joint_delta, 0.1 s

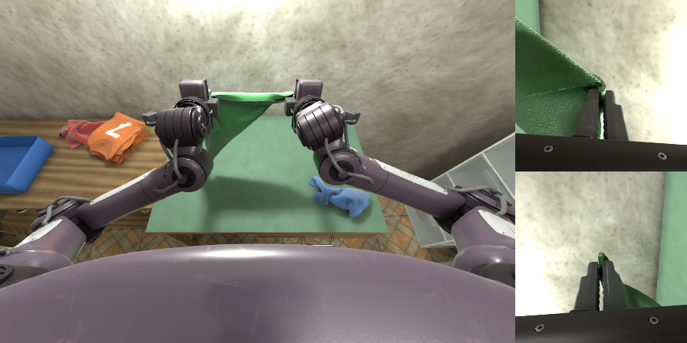R joints 41 42 -64 131 40 -80 -59, 549 -106 392, 92 1 -40, -40 -1 -92, 4. L joints 34 35 -59 131 70 -77 -94, 545 131 391, 92 0 -40, 40 0 92, 5. Torso joints 796. Base. Head 0 60. Camera 123 0 730, 50 0 -87, 0 -100 0

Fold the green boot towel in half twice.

R455471536457484538485496 L369415641466354570502495 B500500500 E500500
